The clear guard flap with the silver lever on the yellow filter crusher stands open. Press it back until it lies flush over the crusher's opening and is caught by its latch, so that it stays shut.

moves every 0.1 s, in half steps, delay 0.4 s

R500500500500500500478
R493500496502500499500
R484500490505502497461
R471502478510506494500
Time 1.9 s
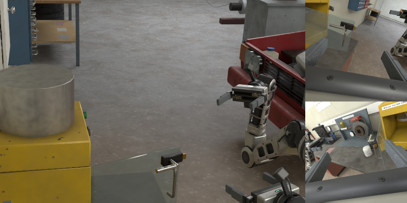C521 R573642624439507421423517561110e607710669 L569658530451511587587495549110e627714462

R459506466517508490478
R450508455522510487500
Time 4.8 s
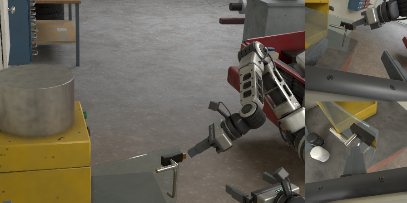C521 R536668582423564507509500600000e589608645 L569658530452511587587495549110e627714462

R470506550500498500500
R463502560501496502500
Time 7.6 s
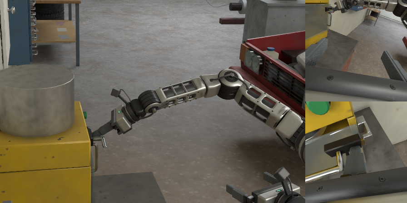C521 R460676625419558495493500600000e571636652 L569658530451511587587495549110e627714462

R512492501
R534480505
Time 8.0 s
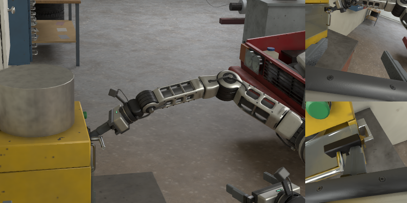C521 R459676625419558495493500600000e570636651 L569658530451511587587496549110e627714462

R575462512500500500540
R572462509500500500540e552494551
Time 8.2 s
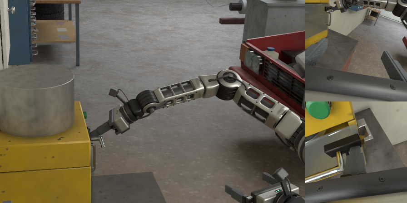C521 R459676625418557494493500600000e572635653 L568658530452511587587495549110e627714462

R562466508499500498540
R544476506499500498532
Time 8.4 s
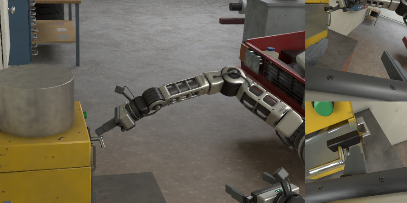C521 R465672626418557495493500600009e576632657 L569658530452511587587495549110e627714462

R528486503
R514494502
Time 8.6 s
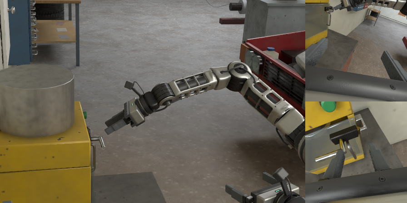C521 R473668627418557495493500600049e582630662 L569658530452511587587495549110e627714462

hold
hold
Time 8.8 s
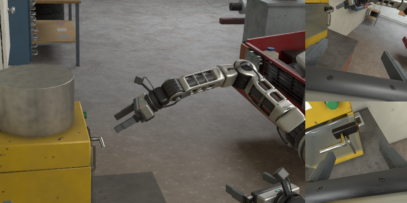C521 R480664628418557494493500600089e587630667 L569658530452511587587495549110e627714462

hold
hold
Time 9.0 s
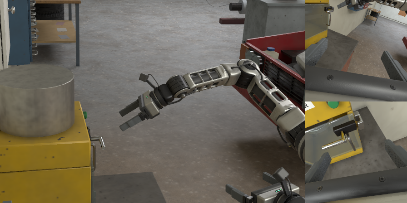C521 R483663628418557494493500600110e589630669 L569658530452511587587495549110e627714462

hold
hold
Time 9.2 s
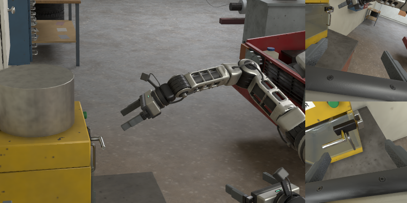C521 R484663628418557494493500600110e590630670 L569658530452511587587495549110e627714462

hold
hold
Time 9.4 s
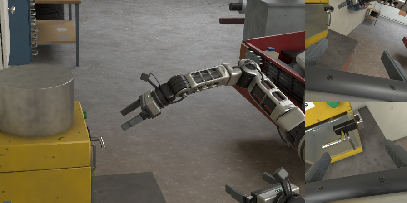C521 R484663628418558494493500600110e590630670 L569658530452511587587495549110e627714462

hold
hold
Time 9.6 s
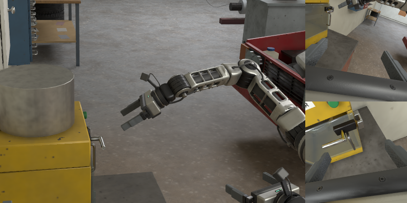C521 R484663628418558494493500600110e590630669 L569658530452511587587495549110e627714462

hold
hold
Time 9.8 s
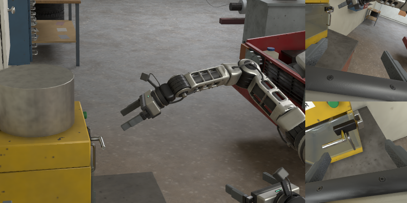C521 R484663628418558494493500600110e590630669 L569658530452511587587495549110e627714462

done
